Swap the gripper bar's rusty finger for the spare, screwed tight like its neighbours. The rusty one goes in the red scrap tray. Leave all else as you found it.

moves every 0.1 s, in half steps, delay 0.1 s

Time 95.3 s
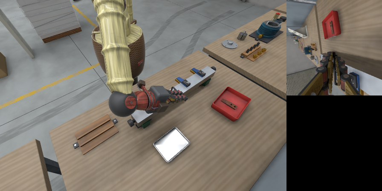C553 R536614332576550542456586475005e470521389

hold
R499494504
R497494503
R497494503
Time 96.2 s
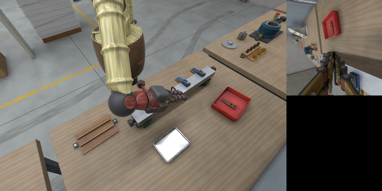C553 R536614332576550542456587475005e470520389

R420486489526522525500
R399486485535530533500
R383488481542536540500
R378492482547540544500
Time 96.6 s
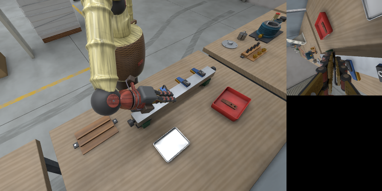C553 R521612329574554540441581499005e463517390

R379496480548544545500
R383498481547546544500
R385502483545548545500
R386502484544550544500
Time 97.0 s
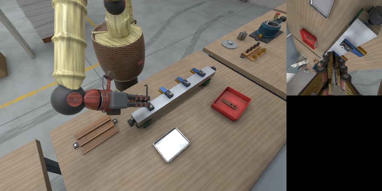C553 R495612325568562538427553544005e452515390

R389504484542550542500
R392506484542552542500
R395508484542552542500
R398510484541554541500
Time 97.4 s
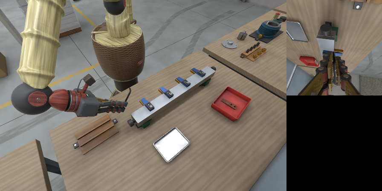C553 R472613321562570535441511580005e442516389

R399514485538556541500
R403516486537556540500
R408516488537558540500
R410520487535558538500
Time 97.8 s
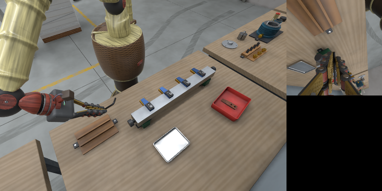C553 R450616318555577533480473594005e434519388

R416524487534560540500
R420530489532560539500
R430536490531562537500
R439542492530560536500
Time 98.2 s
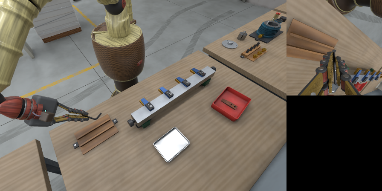C553 R432622315547582532530451582005e427524386

R459544497524550530500
R479538499516538523500
R493520502509520514500
R499504501
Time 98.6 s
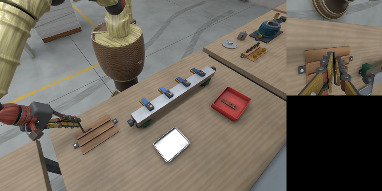C553 R422631314542586531567448554005e424530385

hold
hold
hold
hold
R502498504
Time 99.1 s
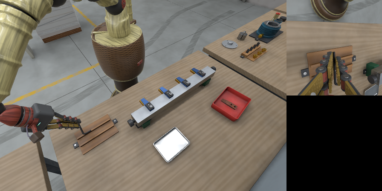C553 R422632313540586531569449551005e424530384

hold
hold
R500496503
R500496503500502500500
hold
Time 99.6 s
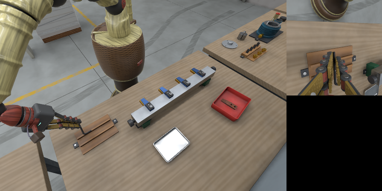C553 R423633313540586531569449551005e424531384

R500504503
R500522503
R500540503
R499550501
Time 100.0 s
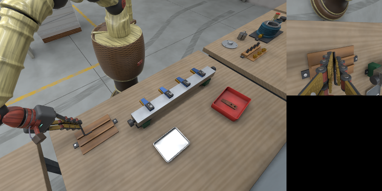C553 R423636313540586531570449551005e424532384

R499544501497500500500
R499534504
R499520504
R499514504
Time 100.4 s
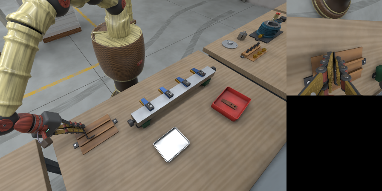C553 R422645313541586530570449551005e423537382

R500510503
hold
R500498503500500500511
hold
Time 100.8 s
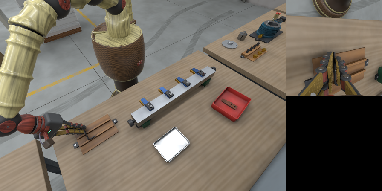C553 R422648313541586530570450551005e423539381

hold
hold
hold
hold
hold
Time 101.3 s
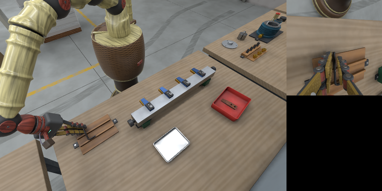C553 R422648313540586530570450551015e423539381

hold
hold
hold
R493482499
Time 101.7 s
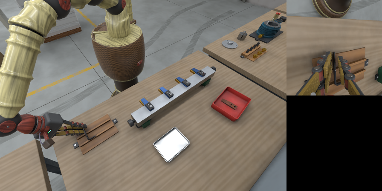C553 R422648313540586530570450551016e423539381

R487466493500500500540
R483450489500500500540
R484444491500500500540
R488428495500500500540
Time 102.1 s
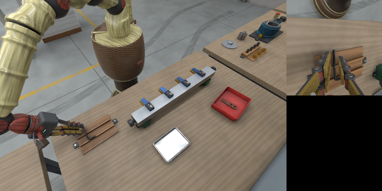C553 R420642311540586530570449551017e422538382

R491412497500500500540
R493402499500500500540
R494408500500500500534
R496424499
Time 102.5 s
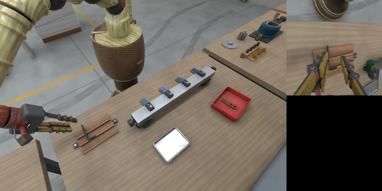C553 R418626310540586530570450551034e422532384

R497448500
R499474501
R499488501
hold
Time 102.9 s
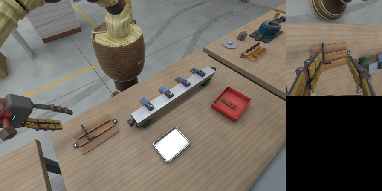C553 R417614309540587530570450551060e423528385

hold
hold
hold
hold
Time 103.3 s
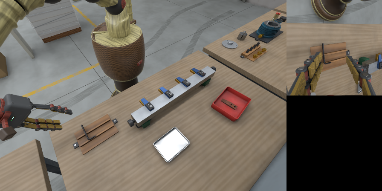C553 R417614309540586530570450551060e422528385

hold
hold
hold
hold
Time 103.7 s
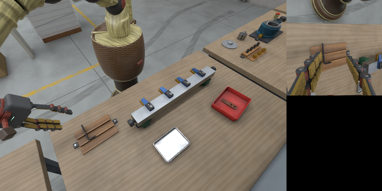C553 R417614309540586530570450551060e422528385

done
